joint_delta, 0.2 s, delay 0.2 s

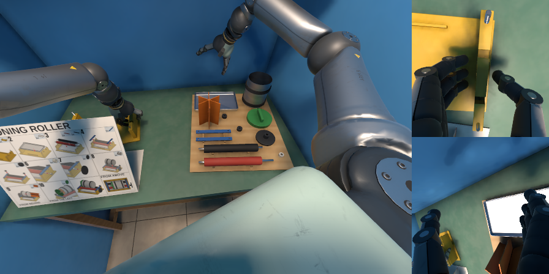R joints 94 50 -79 64 -69 -2 -127, 762 -394 1040, 54 17 -83, -50 -72 -47, 126, tips 0 -75 145, 23 74 147, 0 74 147, -23 74 147. L joints 103 7 -126 67 -50 10 -128, 725 60 882, 33 -7 -94, -22 -98 -1, 37, tips 0 28 145, 23 -27 146, 0 -27 146, -23 -27 146. Torso joints 697. Base. Head -27 54. Camera 122 -35 1414, 53 -27 -81, -45 -89 0

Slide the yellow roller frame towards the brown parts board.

Rt500500500i500500500m500500500r500500500 L491499497497507493500499t500499500i500501500m500501500r500501500 B500500500
